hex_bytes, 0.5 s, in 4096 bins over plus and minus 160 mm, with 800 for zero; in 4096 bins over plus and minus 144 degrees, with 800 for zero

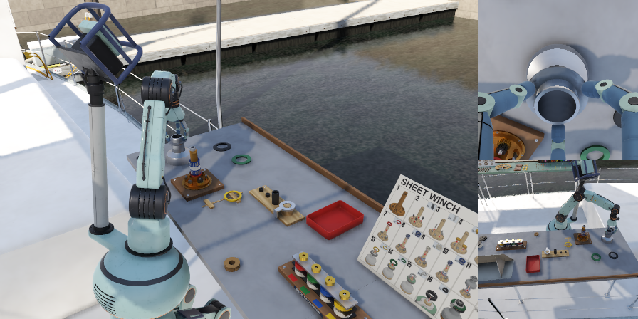R -325 823 1721, -1 100 1, 87 0 49, 62, tips 0 -39 146, 34 20 146, -34 19 146. Base. Camera 941, -2 49 87, 100 5 0

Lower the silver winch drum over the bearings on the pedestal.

7FE7F480E8007F9800A1580084D7FD7B87E27FD8417D57FD800800800
